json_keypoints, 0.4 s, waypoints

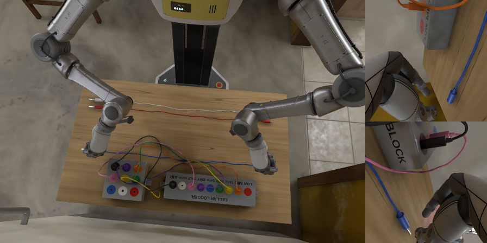R 572 -367 57, 2 -68 -73, 100 3 0, 10, tips 15 32 134, 17 69 135, 7 47 80, -11 43 71. L 569 354 56, 0 76 -65, -100 1 0, 9, tips 16 -32 134, 16 -69 135, 7 -47 80, -11 -43 71. Base. Camera 748 27 1045, -31 -4 -95, -10 99 -1
{"right": {"points": [568.6, -285.1, 144.6, 556.4, -367.0, 56.5, 586.6, -366.0, 56.6], "thumb": [15.5, 31.7, 134.0], "index": [16.6, 69.2, 135.4], "middle": [6.9, 46.9, 80.1], "ring": [-10.6, 43.4, 70.9]}, "left": {"points": [568.6, 262.7, 134.2, 554.4, 353.9, 56.1, 583.6, 353.7, 56.0], "thumb": [15.6, -32.4, 133.9], "index": [16.4, -68.5, 135.4], "middle": [6.8, -47.0, 80.2], "ring": [-10.6, -43.3, 71.4]}, "base": [0.0, 0.0, 0.000]}

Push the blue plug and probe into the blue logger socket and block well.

{"right": {"points": [569.1, -285.3, 144.9, 557.0, -367.2, 56.7, 587.2, -366.1, 56.8], "thumb": [15.3, 32.0, 134.1], "index": [16.5, 69.4, 135.4], "middle": [6.9, 46.8, 80.2], "ring": [-10.5, 43.3, 70.3]}, "left": {"points": [569.6, 260.5, 133.9, 555.3, 351.5, 55.6, 584.8, 351.3, 55.5], "thumb": [15.5, -32.1, 133.9], "index": [16.3, -68.2, 135.4], "middle": [7.1, -46.7, 79.6], "ring": [-10.6, -43.0, 71.7]}}
